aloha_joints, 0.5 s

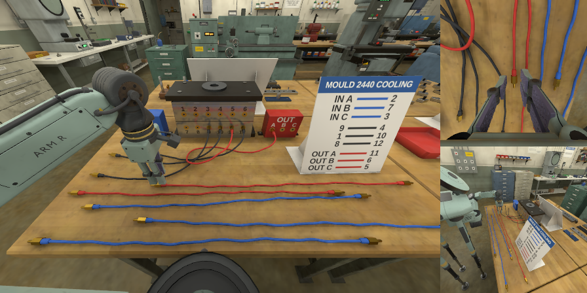R joints -82 105 59 125 -121 -104 -127, 543 86 61, 0 0 -100, -97 25 0, 26. Torso joints 538. Base. Head -14 41. Camera 238 -21 405, 73 -19 -66, -25 -97 0
[-1.432, 1.838, 1.037, 2.181, -2.111, -1.823, -2.211, 0.22, 0.538, 0.000, 0.000, 0.000, -0.251, 0.721]

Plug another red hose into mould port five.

[-1.478, 1.852, 1.141, 2.248, -2.062, -1.708, -2.197, 0.22, 0.538, 0.000, 0.000, 0.000, -0.252, 0.718]
